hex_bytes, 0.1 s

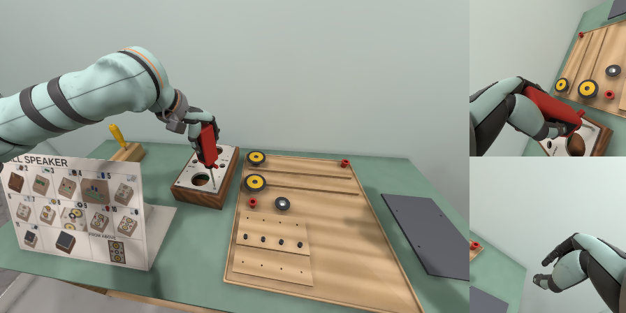R 528 206 238, 11 94 32, 32 -34 88, 9, tips 13 24 104, 13 55 106, 5 37 62. L -80 251 326, 0 100 0, -62 0 -78, 36, tips 14 -14 104, 18 -63 105, 4 -63 105. Base. Head 9 29. Camera 522, -2 67 74, 100 4 0

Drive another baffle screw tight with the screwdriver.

800800800800800800E248008008008008008008008008008107F483A7EF7C1805BDD800800800800800800800800800800800800800800
